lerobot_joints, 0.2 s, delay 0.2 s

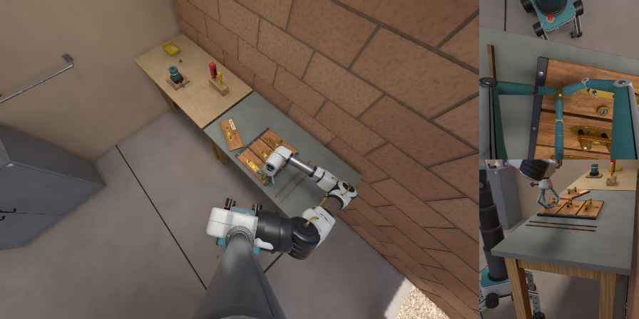R joints 52 45 -76 114 -120 88 -150, 367 -113 16, 0 0 -100, 81 59 0, 11, tips 0 -12 167, 11 7 166, -10 6 167. Torso joints 466. Base. Camera 32 4 1125, 35 8 -93, 21 -98 0
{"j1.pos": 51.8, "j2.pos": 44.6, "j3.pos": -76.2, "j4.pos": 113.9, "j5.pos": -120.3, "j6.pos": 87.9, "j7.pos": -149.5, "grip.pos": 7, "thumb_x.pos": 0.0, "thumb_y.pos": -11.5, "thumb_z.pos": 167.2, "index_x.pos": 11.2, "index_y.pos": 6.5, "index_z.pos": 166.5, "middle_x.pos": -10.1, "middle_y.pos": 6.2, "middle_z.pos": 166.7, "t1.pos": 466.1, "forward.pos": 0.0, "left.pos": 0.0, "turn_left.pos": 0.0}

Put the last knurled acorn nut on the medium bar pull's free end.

{"j1.pos": 51.1, "j2.pos": 45.0, "j3.pos": -76.4, "j4.pos": 113.7, "j5.pos": -120.9, "j6.pos": 87.2, "j7.pos": -148.9, "grip.pos": 0, "thumb_x.pos": 0.0, "thumb_y.pos": -7.4, "thumb_z.pos": 165.1, "index_x.pos": 6.1, "index_y.pos": 2.8, "index_z.pos": 163.5, "middle_x.pos": -7.1, "middle_y.pos": 4.3, "middle_z.pos": 164.6, "t1.pos": 466.1, "forward.pos": 0.1, "left.pos": 0.0, "turn_left.pos": 0.0}
